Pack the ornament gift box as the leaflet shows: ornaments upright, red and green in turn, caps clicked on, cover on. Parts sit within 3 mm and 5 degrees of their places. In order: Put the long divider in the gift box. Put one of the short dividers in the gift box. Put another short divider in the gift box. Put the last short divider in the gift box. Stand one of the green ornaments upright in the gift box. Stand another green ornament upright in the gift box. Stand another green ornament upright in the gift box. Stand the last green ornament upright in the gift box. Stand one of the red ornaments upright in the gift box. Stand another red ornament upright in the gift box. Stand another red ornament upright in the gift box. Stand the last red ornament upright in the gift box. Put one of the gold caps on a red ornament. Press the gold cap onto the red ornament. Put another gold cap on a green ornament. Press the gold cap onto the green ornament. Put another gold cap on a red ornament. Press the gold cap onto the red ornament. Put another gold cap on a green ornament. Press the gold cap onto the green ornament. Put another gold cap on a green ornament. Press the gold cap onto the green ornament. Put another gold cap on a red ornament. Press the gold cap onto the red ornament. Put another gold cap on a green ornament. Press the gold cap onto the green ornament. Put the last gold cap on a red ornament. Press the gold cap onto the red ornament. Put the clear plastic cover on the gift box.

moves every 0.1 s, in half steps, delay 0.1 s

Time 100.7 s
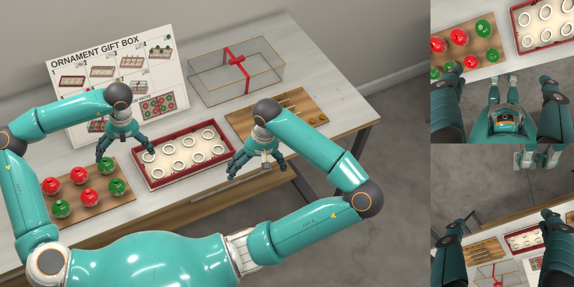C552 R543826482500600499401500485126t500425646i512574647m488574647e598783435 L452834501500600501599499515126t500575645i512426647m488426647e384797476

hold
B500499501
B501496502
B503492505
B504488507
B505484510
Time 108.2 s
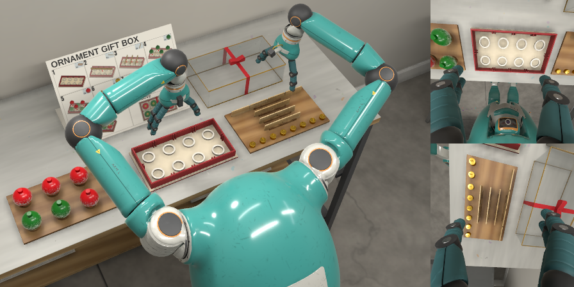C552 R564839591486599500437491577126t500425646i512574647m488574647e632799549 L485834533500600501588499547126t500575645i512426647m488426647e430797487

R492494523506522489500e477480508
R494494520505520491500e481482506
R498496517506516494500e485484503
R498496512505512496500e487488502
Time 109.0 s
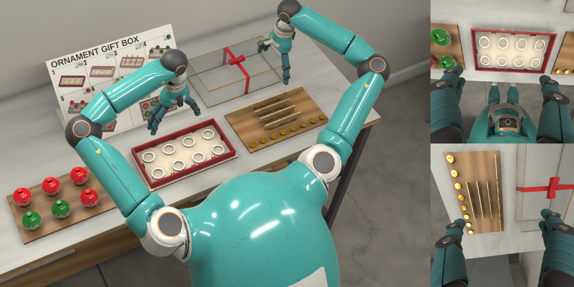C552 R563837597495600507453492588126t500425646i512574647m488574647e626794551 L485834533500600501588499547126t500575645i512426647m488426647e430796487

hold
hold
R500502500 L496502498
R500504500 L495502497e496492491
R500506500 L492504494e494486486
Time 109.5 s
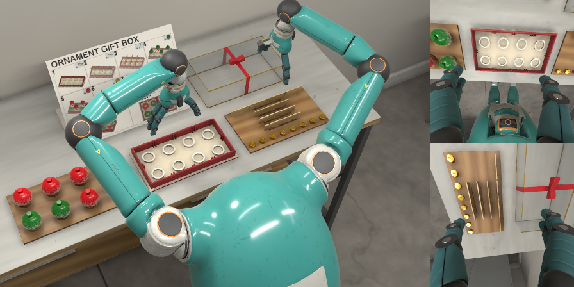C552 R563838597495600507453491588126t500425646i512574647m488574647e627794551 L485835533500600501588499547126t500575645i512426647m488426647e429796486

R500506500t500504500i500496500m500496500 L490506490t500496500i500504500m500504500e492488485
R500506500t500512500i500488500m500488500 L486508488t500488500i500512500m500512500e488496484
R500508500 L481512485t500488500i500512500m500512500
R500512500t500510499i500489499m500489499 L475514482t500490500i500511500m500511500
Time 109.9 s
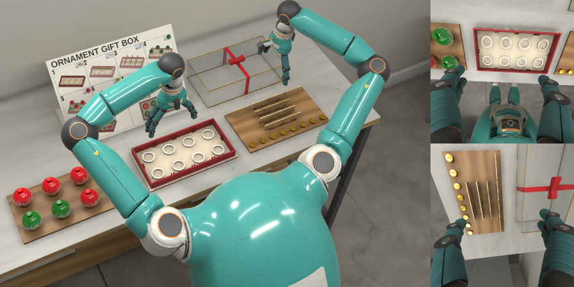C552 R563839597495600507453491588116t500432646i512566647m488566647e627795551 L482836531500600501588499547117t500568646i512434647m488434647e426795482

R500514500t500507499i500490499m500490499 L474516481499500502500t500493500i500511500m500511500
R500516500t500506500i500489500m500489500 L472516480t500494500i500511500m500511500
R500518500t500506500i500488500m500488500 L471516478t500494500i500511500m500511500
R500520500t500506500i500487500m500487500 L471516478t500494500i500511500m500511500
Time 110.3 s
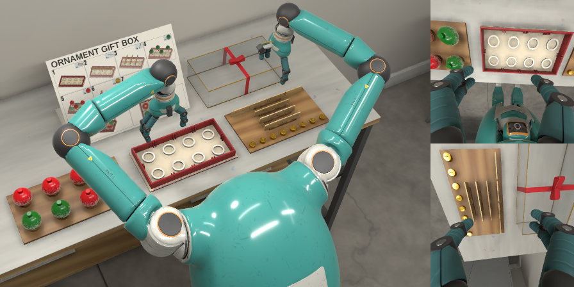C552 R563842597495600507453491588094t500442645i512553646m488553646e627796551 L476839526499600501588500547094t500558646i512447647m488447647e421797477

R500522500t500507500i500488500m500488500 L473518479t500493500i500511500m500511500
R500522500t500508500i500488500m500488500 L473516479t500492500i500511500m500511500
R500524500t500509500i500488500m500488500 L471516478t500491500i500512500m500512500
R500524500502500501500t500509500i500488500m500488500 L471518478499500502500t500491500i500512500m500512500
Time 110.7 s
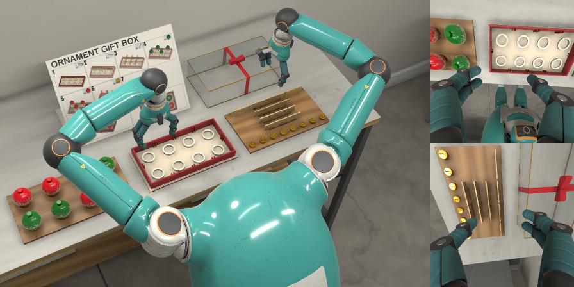C552 R563846597495600507453491588075t500449646i512541647m488541647e628797551 L471843522499600501588500547077t500551646i512458647m488458647e417799472

R500524500t500509500i500488500m500488500 L472516480t500491500i500512500m500512500
R500524500t500509500i500488500m500488500 L472516480t500492500i500512500m500512500
R500524500t500512500i500488500m500488500 L471516478t500489500i500513500m500513500
R500522500t500512500i500488500m500488500 L471516478t500488500i500506500m500506500
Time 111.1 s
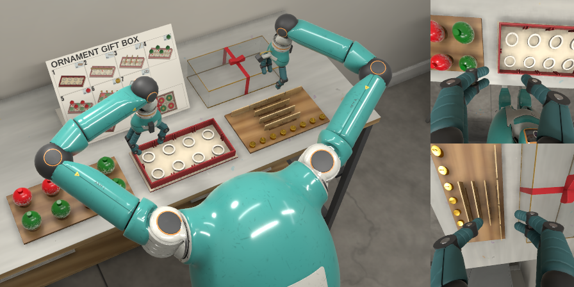C552 R563852597495600508453491588048t500460646i512526647m488526647e629799551 L464847517499600500588501547050t500540646i512473647m488473647e412802464

R499522502t500512500i500495500m500495500 L473518479t500488500i500506500m500506500e487502466
R500524500501500498500t500512500i500495500m500495500e500500500 L473516479t500487500
R500524500t500512500i500497500m500497500 L471516478499500502500t500496499i500505499m500505499
R498522499t500506500i500499500m500499500 L470516479t500489496i500510497m500510497
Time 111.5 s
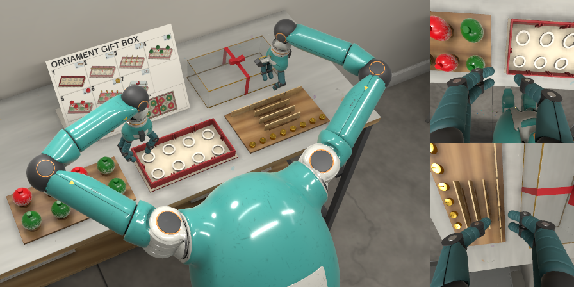C552 R563857597495600508453491588028t500473646i512518647m488518647e629799551 L458850513499600500588501547031t500527646i512479647m488479647e410802458

R500526500t500506498i500493498m500493498 L472518480t500497499i500502499m500502499
R500524500t500503500i500499500m500499500 L473516479t500490497i500505498m500505498
R500524500t500506498i500496499m500496499 L473516479t500501501i500495501m500495501
R500524500t500513495i500491497m500491497 L471516478t500501501
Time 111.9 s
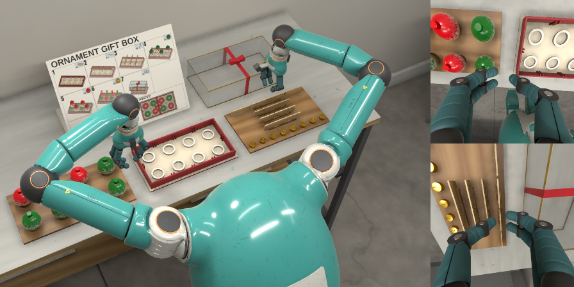C552 R563863597496600508453491588014t500482645i512513646m488513646e629800552 L451854508498600500588502547016t500518644i512485645m488485645e406805449

R500522500t500500501i500500501m500500501 L473516479t500503502
R499520502t500505499i500496499m500496499 L475514482499500502500i500498501m500498501
R499518502t500495503i500506502m500506502 L479512484
R500518500 L484510487
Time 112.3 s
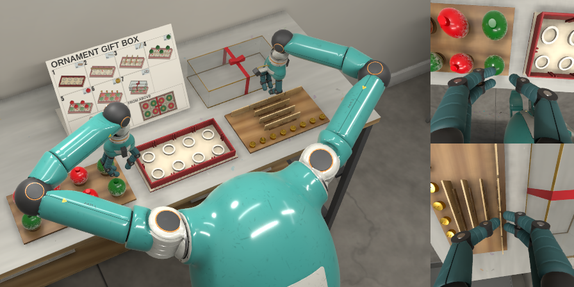C552 R563867597496600508453491588005t500488644i512510645m488510645e629801552 L446857503497600500588503547023t500521645i512481646m488481646e405806442

R500514500 L489508492
R500512500 L491506495
R500510500 L493504496
R500508500
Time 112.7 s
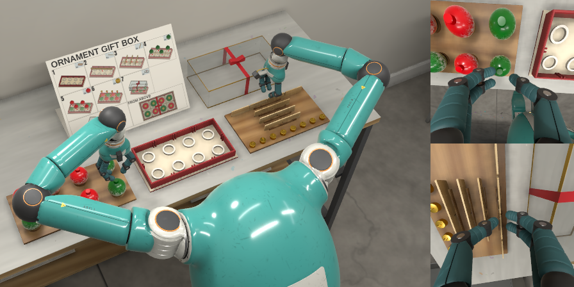C552 R563870597496600508453491588012t500485645i512514646m488514646e629802553 L443859502497600500588503547023t500521645i512481647m488481647e405806439

R500506500 L499500497
R500506500
R500504500
R500502500
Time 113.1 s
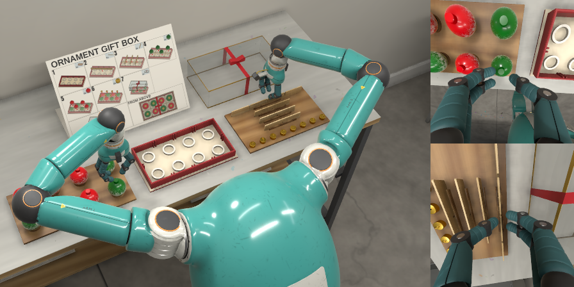C552 R563872597496600508453491588012t500485645i512514647m488514647e629803553 L443859501497600500588503547023t500521645i512481647m488481647e405806439

hold
hold
R498512499
R499522497
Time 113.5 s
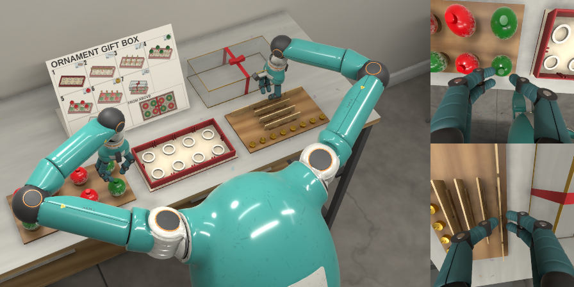C552 R563873597495600508453491588012t500485645i512514647m488514647e629803553 L443859501497600500588503547023t500521645i512481647m488481647e405806439

R501528498
R500526500t500503500i500496500m500496500
R500520500t500504500i500495500m500495500
R500514500t500504500
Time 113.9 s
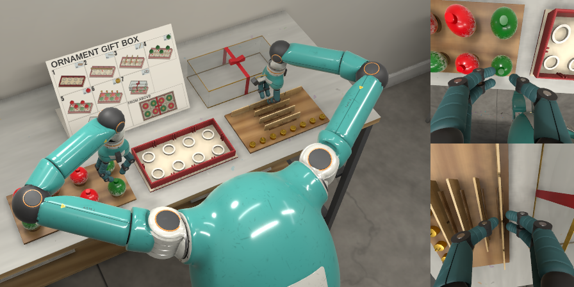C552 R563878597496600508453491588010t500486645i512513647m488513647e628804554 L443859501497600500588503547023t500521645i512481647m488481647e405806439

Rt500504500i500495500m500495500
Rt500504500i500495500m500495500
Rt500504500i500495500m500495500
Rt500501500i500499500m500499500
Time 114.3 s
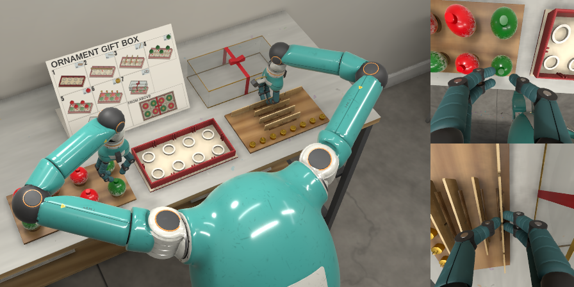C552 R563879597496600508453491588000t500490646i512508647m488508647e628804554 L443859501497600500588503547023t500521645i512481647m488481647e405806439

Rt500509495i500493496m500493496
Rt500519489i500485492m500485492
Rt500525484i500480489m500480489
Rt500524486
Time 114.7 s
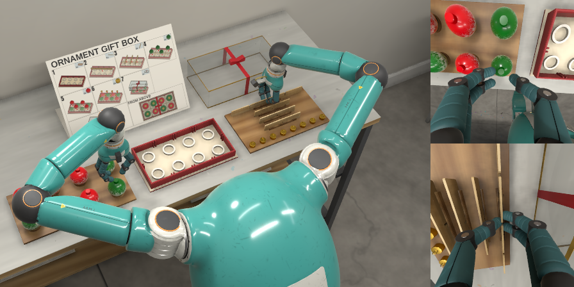C552 R563879597495600508453491588000t500492644i512506646m488506646e628804554 L443859501497600500588503547023t500521645i512481647m488481647e405806439

R500498500
R500484500
R496468498e501484494
R483462486
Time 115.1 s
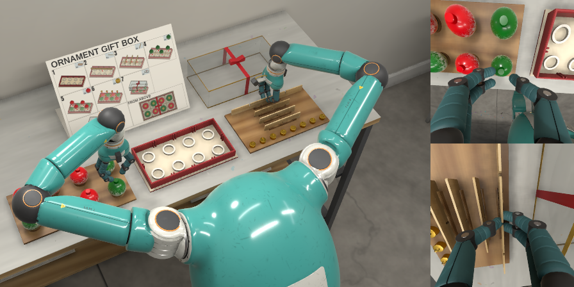C552 R563877597495600508453490588000t500493644i512506646m488506646e628804554 L443859501497600500588503547023t500521645i512481647m488481647e405806439

R464466469
R443476454
R426486440
R416494432
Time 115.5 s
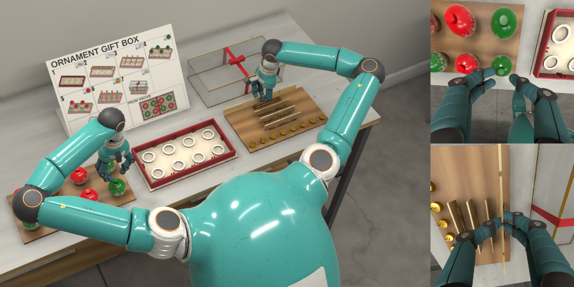C552 R551870587496600508453490588000t500493644i512506646m488506646e623800555 L443859501497600500588503547023t500521645i512481647m488481647e405806439

R416498432e440482522
R415498434e432478520
R416500432
R416502432
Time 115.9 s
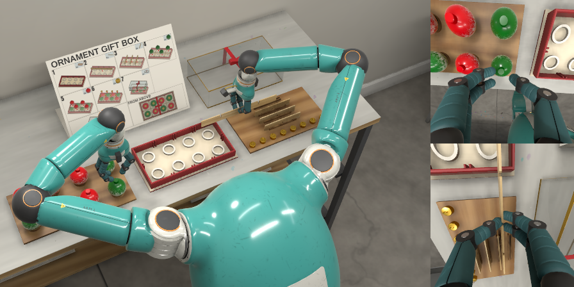C552 R535870575496600509453490588000t500493644i512506646m488506646e613797559 L443859501497600500588503547023t500521645i512481647m488481647e405806439

R416502432
R416502432e414482508
R416502432
R416502432
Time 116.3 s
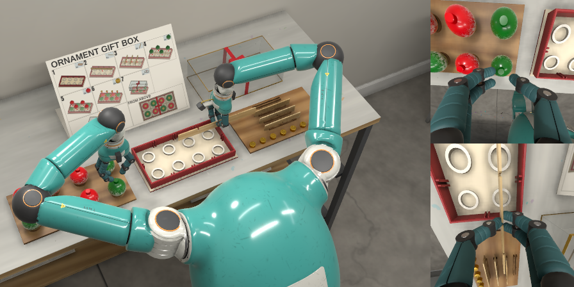C552 R515870558496600509453491588000t500493644i512506646m488506646e589793562 L443859501497600500588503547023t500521645i512481647m488481647e405806439

R416502432
R420502434e407492487
R423500436e412494482
R441500450e430498483
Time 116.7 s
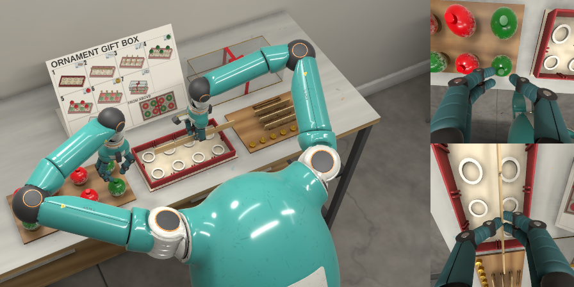C552 R497871544496600509453491588000t500493644i512506646m488506646e569792560 L443859501497600500588503547023t500521645i512481647m488481647e405806439

R461502468e455498487
R481502485
hold
R500500500499500502500
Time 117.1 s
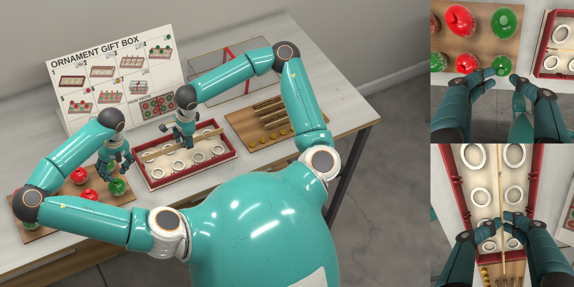C552 R492871539496600509453491588000t500493644i512506646m488506646e562792558 L443859501497600500588503547023t500521645i512481647m488481647e405806439

hold
hold
R501504498502498496500
R504506497505496496500
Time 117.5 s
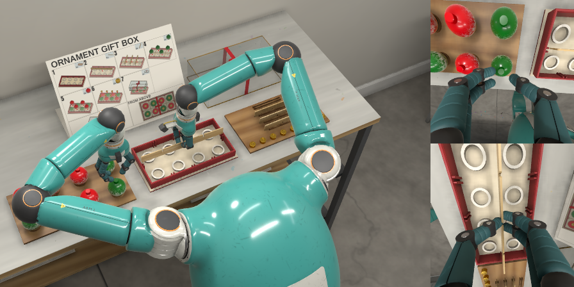C552 R492871539496600509452491587000t500493644i512506646m488506646e562792558 L443859501497600500588503547023t500521645i512481647m488481647e405806439

R502510496
R501512498
R498510499t500522487i500480489
R496506498
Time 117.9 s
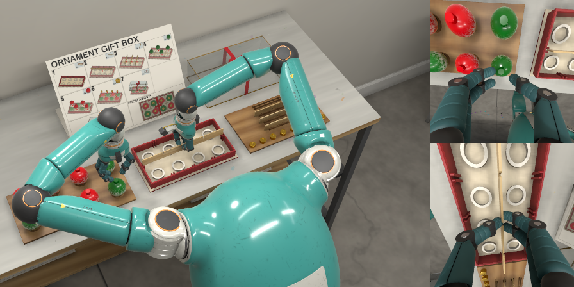C552 R492873539497599510451490587000t500493644i512506646m488506646e561792558 L443859501497600500588503547023t500521645i512481647m488481647e405806439

R498506499
R500510500499500502500
R500516500498500504500
R500518500498500504500
